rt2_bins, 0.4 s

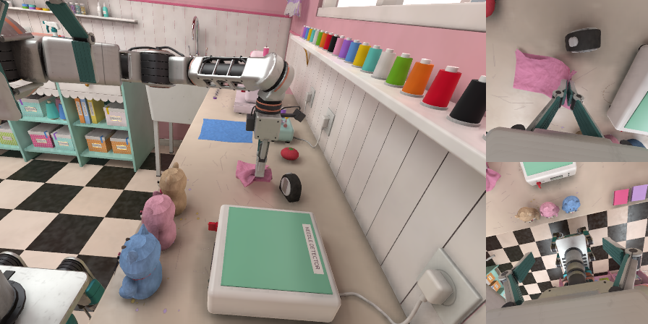R 417 -11 1176, 0 0 -100, 0 -100 0, 144. L 725 272 910, 1 0 -100, 2 -100 0, 3. Camera 656 -328 1296, 3 85 -52, 100 3 9

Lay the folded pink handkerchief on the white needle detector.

0 116 100 128 128 128 128 0 134 94 188 128 111 127 248
